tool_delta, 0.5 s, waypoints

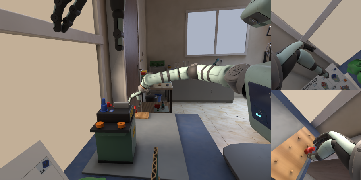R -15 349 1062, 0 100 0, -99 0 16, 36, tips 13 15 104, 20 63 105, 5 64 105. L -71 -32 276, -34 94 5, 93 34 -14, 81, tips 13 10 103, 18 -89 104, 3 -90 105. Base. Camera 413, -1 22 98, 100 4 0

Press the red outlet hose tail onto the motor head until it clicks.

R499501526500500500499t500499500i500500500m500500500 L500500500 B500500500
